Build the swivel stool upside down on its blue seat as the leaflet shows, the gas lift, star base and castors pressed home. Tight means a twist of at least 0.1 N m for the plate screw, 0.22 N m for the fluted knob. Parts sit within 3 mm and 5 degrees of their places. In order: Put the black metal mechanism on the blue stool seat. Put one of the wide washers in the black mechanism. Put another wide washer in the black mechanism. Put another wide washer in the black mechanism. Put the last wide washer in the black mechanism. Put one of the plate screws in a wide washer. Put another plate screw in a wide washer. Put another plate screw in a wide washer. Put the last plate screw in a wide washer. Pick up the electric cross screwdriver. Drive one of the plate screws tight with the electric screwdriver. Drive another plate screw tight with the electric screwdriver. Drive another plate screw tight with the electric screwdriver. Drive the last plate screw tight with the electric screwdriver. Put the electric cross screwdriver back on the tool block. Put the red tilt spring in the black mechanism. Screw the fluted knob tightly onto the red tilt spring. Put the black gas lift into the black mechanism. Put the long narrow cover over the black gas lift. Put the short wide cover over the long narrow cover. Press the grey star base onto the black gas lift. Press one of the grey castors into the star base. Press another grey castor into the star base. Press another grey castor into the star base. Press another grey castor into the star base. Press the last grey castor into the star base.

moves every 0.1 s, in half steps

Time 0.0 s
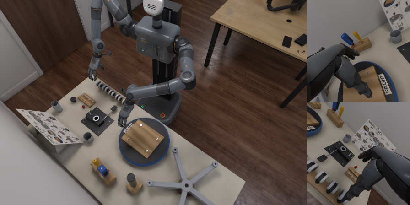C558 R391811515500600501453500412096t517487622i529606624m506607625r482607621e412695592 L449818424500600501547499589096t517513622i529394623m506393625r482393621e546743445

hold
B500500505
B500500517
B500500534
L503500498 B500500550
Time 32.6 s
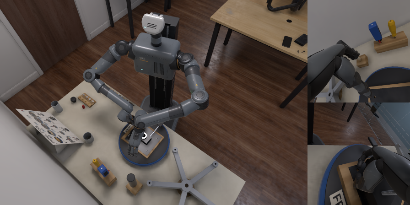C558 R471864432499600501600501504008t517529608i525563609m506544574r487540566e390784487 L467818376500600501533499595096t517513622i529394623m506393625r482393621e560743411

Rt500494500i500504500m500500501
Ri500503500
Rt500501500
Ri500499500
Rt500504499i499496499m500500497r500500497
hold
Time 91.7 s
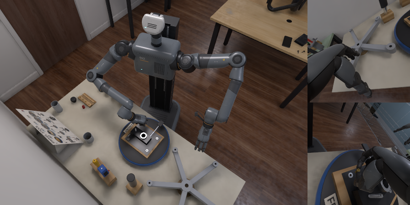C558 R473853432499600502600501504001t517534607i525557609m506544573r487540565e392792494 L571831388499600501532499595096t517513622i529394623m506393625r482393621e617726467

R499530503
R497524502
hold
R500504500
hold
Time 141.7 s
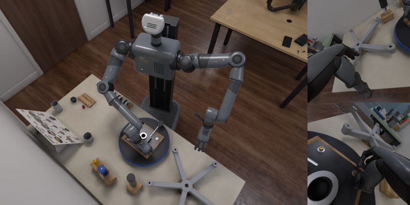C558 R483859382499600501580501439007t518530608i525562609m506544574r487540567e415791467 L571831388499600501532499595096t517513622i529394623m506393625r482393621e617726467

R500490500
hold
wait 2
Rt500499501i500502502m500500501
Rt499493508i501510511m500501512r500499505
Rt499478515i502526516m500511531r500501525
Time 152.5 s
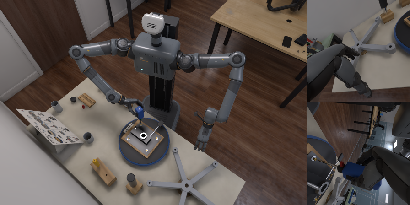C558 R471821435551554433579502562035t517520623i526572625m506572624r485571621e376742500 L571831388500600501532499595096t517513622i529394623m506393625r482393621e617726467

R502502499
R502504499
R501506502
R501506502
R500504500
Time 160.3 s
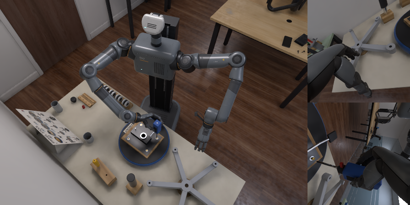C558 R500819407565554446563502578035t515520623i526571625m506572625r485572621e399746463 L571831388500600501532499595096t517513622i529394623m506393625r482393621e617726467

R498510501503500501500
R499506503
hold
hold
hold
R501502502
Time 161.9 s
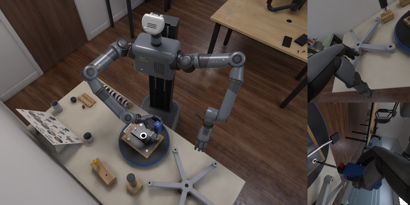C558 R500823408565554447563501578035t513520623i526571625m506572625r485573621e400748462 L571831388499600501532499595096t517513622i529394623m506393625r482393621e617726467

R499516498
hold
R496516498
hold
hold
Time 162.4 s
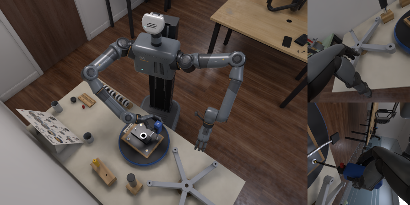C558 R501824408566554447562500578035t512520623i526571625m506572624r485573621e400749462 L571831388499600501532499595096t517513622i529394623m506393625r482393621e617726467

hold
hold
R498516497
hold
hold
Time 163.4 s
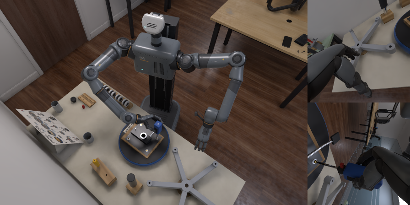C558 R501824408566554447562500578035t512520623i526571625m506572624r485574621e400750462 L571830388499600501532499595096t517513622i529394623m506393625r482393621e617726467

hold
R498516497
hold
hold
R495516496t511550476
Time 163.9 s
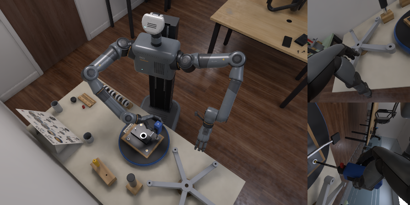C558 R501824408566554447562500578035t513520623i526571625m506572624r485574621e400750462 L571830388499600501532499595096t517513622i529394623m506393625r482393621e617726467

hold
R496516498
hold
hold
R498516497
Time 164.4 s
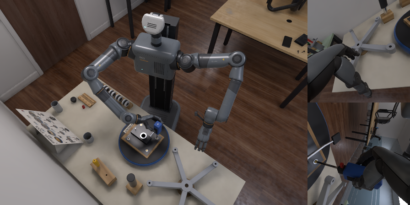C558 R500825408566554447562501578035t513520623i526571625m506572624r485573621e400750462 L571830388499600501532499595096t517513622i529394623m506393625r482393621e617726467

hold
hold
hold
R496514501
Rt513552475i498473490m500485496r500494499
hold
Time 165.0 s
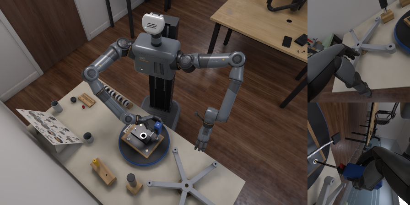C558 R501825407566554448561500579035t512519623i526569624m506571624r485573620e401750462 L571831388499600501532499595096t517513622i529394623m506393625r482393621e617726467

hold
R494506499501502502500e500494500
R494500499501500502500e502488499
R493498497498490501500
R492496496498482501500
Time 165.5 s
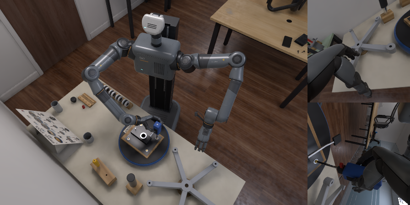C558 R500824407570554453555501583035t515519623i526570624m506571624r485572620e402748460 L571831388499600501532499595096t517513622i529394623m506393625r482393621e617727467

R495496496500480500500
R499496498500482500500
R500492500 L501500502
R501488502
Ri498470488r500494499
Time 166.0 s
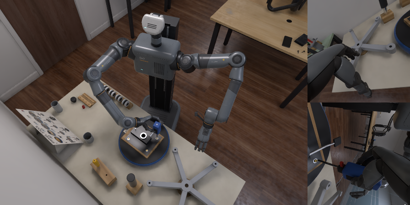C558 R499823407574554460547501588035t517520623i526572625m506572624r485571621e405746458 L571831388499600501532499595096t517513622i529394623m506393625r482393621e617727467

hold
R500498500
hold
R500496500t506551475
R500484500
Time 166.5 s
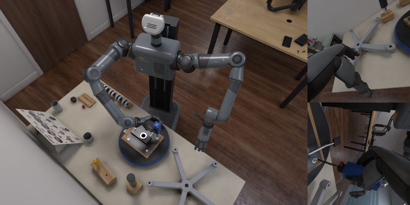C558 R499822407574554460547501588035t517520623i526572625m506571625r485571621e405746458 L571831388499600501532499595096t517513622i529394623m506393625r482393621e617727467

R498466501
R491440501500502500500
R475426502502506499500e477448523 L500500500
R443436502502510499500
R412460501500510500500t506551475r500494499 L498500501
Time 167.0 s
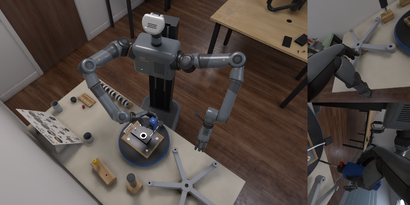C558 R491807407571555456552500585035t517520623i526571625m506572625r485571621e400736464 L571831388499600501532499595096t517513622i529394623m506393625r482393621e617726467

R393478499500508500500
R392486497502508499500
R392490497502510499500e463486549
R392492497500510500500t506551475m500484494
R394498496500510500500
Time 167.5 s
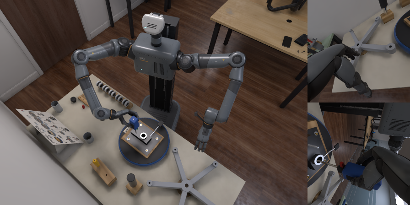C558 R461804406568554450559500580035t515520623i526571625m506572625r485572621e388732478 L571831388499600501532499595096t517513622i529394623m506393625r482393621e617726467

R401512496502510499500 L501498502
R431542498502508499500
R466566499500506500500e497530495
R491562501500504500500e502524489
R500540500
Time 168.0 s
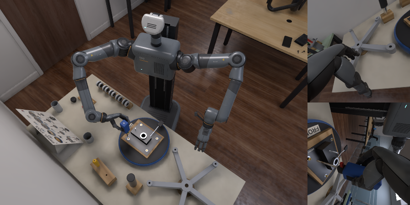C558 R448816406565554447564498577035t515520623i526571625m506572625r485572621e385738481 L571831388500600501532499595096t517513622i529394623m506393625r482393621e617726467

R503518501
hold
R497498502 L498500501
Rt506550476r501492498
hold
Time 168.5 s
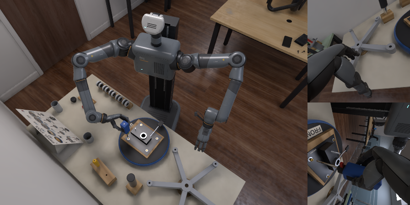C558 R448818406565554447564499577035t515520623i526571625m506572625r485572621e385739480 L571831388499600501532499595096t517513622i529394623m506393625r482393621e617726467

R501500502
R500504500
R501508497
R501510497
R502510499
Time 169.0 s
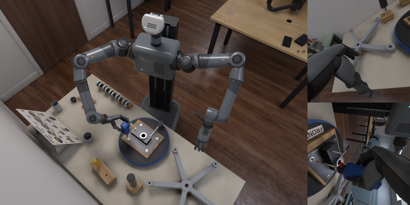C558 R448820406565555447564498577035t514520623i526571625m506572625r485573621e385740479 L571831388500600501532499595096t517513622i529394623m506393625r482393621e617726467

R500506500
hold
hold
R504502502
R507506503
R504506502
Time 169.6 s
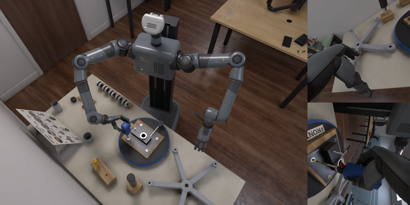C558 R449822406565555447564499577035t514520623i526571625m506572625r485573621e385741479 L571831388500600501532499595096t517513622i529394623m506393625r482393621e617726467

R501504502
R500504500
R500504500
R501504502
R501502502
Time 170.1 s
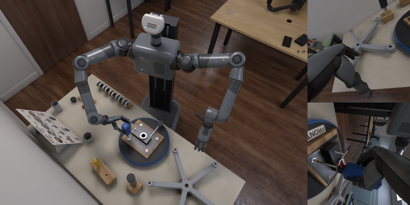C558 R449823406565554447564498577035t514520623i526571625m506572625r485573621e386742478 L571831388500600501532499595096t517513622i529394623m506393625r482393621e617726467

R500506500
R500508500
R498512501
R497516499
R497516499
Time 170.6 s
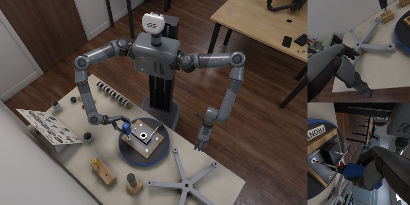C558 R449823406565554447564498577035t512520623i526571624m506572625r485573621e386743478 L571831388499600501532499595096t517513622i529394623m506393625r482393621e617726467

R497516499499502503500t510550476i498471489r501492498
hold
hold
hold
R497516499
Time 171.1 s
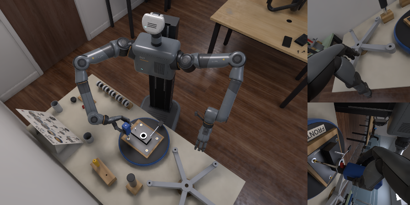C558 R449824406565554446564499576035t513520623i526571624m506572624r485573621e386743478 L571831388499600501532499595096t517513622i529394623m506393625r482393621e617726467

hold
R497516499
hold
R499516498
hold
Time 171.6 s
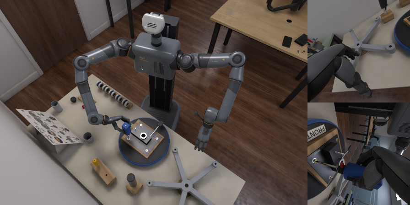C558 R449824406565554446564499576035t513520623i526571624m506572624r485573621e386743478 L571831388499600501532499595096t517513622i529394623m506393625r482393621e617726467

R496516498
hold
R497516499t511551476
hold
R497518499
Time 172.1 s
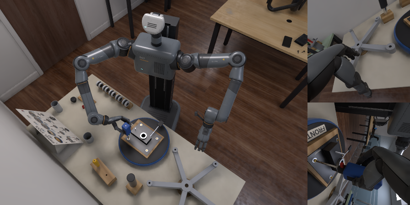C558 R449824406565554446564499576035t513520623i526571624m506572624r485573621e386743478 L571831388499600501532499595096t517513622i529394623m506393625r482393621e617726467

hold
hold
hold
hold
R498518501
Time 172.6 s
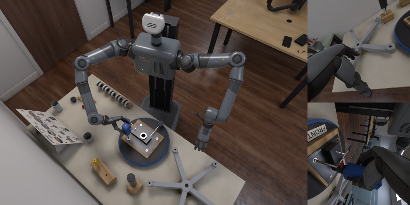C558 R449824406565554446564499576035t514520623i526571624m506572624r485573621e386744478 L571831388499600501532499595096t517513622i529394623m506393625r482393621e617726467

hold
hold
hold
hold
hold
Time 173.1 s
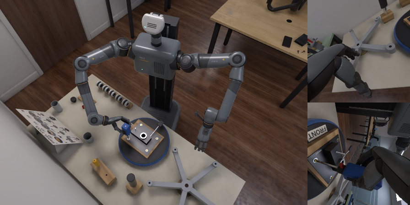C558 R449825406565554447564499577035t513518623i526569624m506571624r485572621e386744478 L571831388499600501532499595096t517513622i529394623m506393625r482393621e617726467

Rt511553476i498474491m500486496r500494499
hold
hold
R498514501501504502500
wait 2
R497506499499502503500
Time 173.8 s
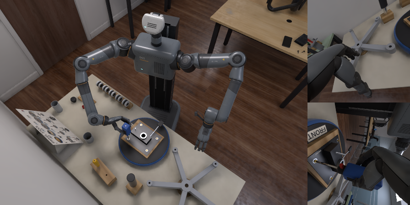C558 R449825406566554447563498577035t512518623i526569624m506571624r485572621e386744478 L571831388499600501532499595096t517513622i529394623m506393625r482393621e617726467

R494500499499498503500
R493498497501490502500
R492496496501482502500
R495496496500480500500
R498496497500482500500
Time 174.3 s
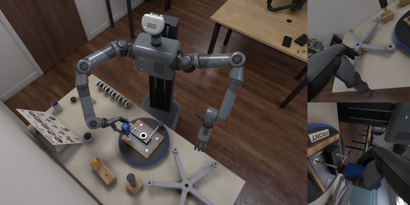C558 R448824406572555458551498586035t514519624i526571624m506572624r485572621e389745473 L571831388500600501532499595096t517513622i529394623m506393625r482393621e617726467

R502492499t509551475i498471489m500484495
R503488501
hold
L501500502
hold
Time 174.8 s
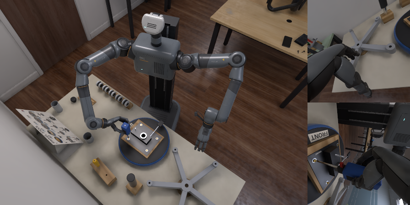C558 R448823406573555460549498587035t515520623i526571625m506572624r485572621e390744472 L571831388500600501532499595096t517513622i529394623m506393625r482393621e617726467

hold
R500490500500498500500
R500480500
R500476500e501478502
R501478502e499482503
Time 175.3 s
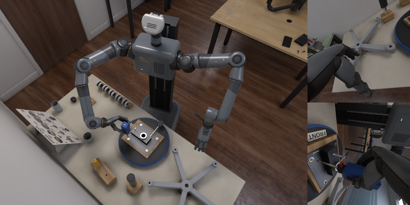C558 R448819405573555460549498587035t515520623i526571625m506572624r485572621e390742472 L571831388500600501532499595096t517513622i529394623m506393625r482393621e617726467

R501486502
hold
R498498501
Rt507551476
R500496500
R506486498497502499500
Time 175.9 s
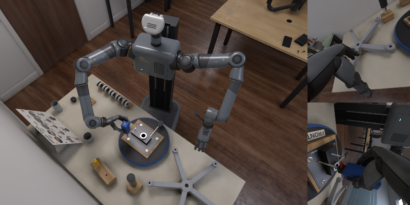C558 R448818405573555460549498587035t514520623i526571624m506572625r485573621e390741473 L571831388500600501532499595096t517513622i529394623m506393625r482393621e617726467

R514476493497504499500
R539472479500508500500
R564476462500512500500 L500500500
R582482453499512498500e528498470
R587488450497512499500e535502462
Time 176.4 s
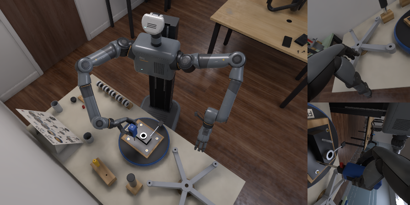C558 R463812396570554453556499583035t514520623i526571625m506572625r485573621e393739469 L571831388500600501532499595096t517513622i529394623m506393625r482393621e617726467

R587490450498514501500e536504464
R583494452498514501500e537508466
R567508460497512499500
R548524471499512498500
R526532485
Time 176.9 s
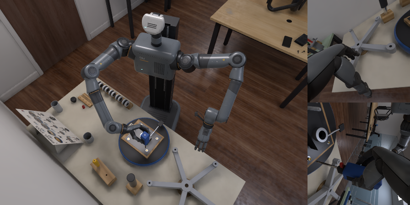C558 R481815384564554445565500576035t514520623i526571625m506572625r485573621e403743460 L571831388499600501532499595096t517513622i529394623m506393625r482393621e617726467

R507528496
R498516501
hold
hold
hold
R498504501
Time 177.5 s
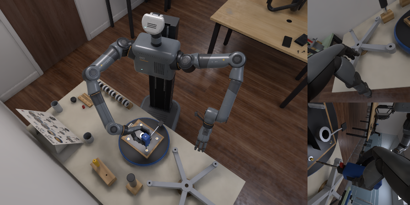C558 R482818384564554445566500576035t514520623i526571625m506572625r485573621e404746459 L571831388499600501532499595096t517513622i529394623m506393625r482393621e617726467

R498510501499500498500
R501512502501500497500
R501508502501500497500
R501504502 L501498502
hold
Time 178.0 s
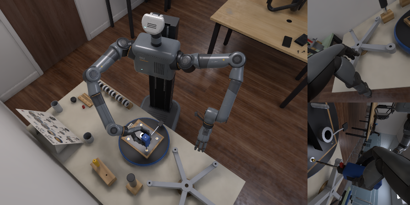C558 R482821384564553445566499576035t514520623i526571625m506572625r485573621e404749459 L571831388500600501532499595096t517513622i529394623m506393625r482393621e617726467

hold
hold
R498502501
R498506501
R498508501
R501506502
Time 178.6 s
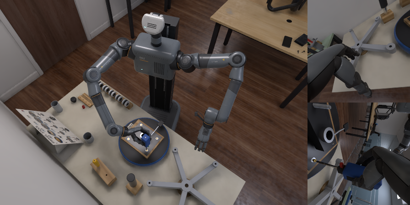C558 R482822384564553445566499576035t514520623i526571625m506572625r485573621e404750459 L571831388500600501532499595096t517513622i529394623m506393625r482393621e617726467

R501504502
R501502502 L500500500
R500502500
R500504500t507551476
R498506501
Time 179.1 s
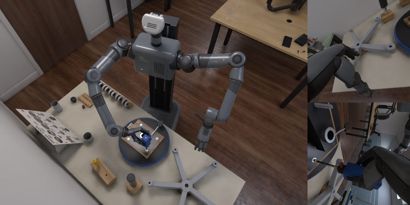C558 R482823384565553445565499576035t514520623i526571624m506572625r485573621e404751459 L571831388499600501532499595096t517513622i529394623m506393625r482393621e617726467

R498508501
R497512499
R499516498
hold
R497516499
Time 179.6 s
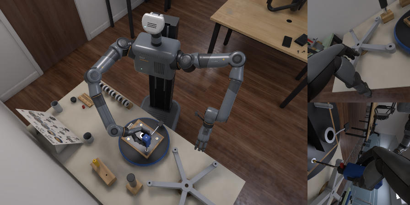C558 R482824385565552445565498576035t512520623i526571624m506572625r485574621e405752459 L571831388499600501532499595096t517513622i529394623m506393625r482393621e617726467

R496516498
hold
R496516498
hold
R496516498
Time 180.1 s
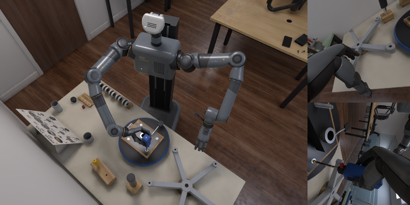C558 R482824385565552445565498576035t512520623i526571624m506572625r485574621e405752459 L571831388499600501532499595096t517513622i529394623m506393625r482393621e617726467

hold
R496516498
hold
R496516498t511550476m500483494
hold
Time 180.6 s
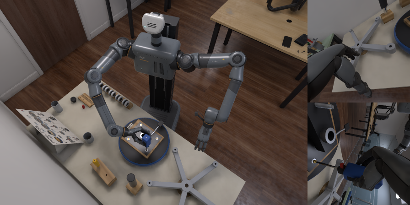C558 R482824385565552445565498576035t512520623i526571624m506572625r485574621e405752459 L571831388499600501532499595096t517513622i529394623m506393625r482393621e617726467

R496516498
hold
hold
R496516498
hold
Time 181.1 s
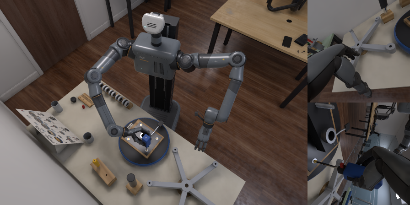C558 R482824385565552445565498576035t512520623i526571624m506572625r485574621e405752459 L571831388499600501532499595096t517513622i529394623m506393625r482393621e617726467

hold
R499518498
hold
hold
hold
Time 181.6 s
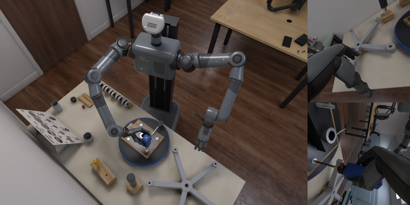C558 R482825385565552445565498576035t512520623i526571624m506572625r485574621e405753459 L571831388499600501532499595096t517513622i529394623m506393625r482393621e617726467

hold
R496518498
hold
hold
hold
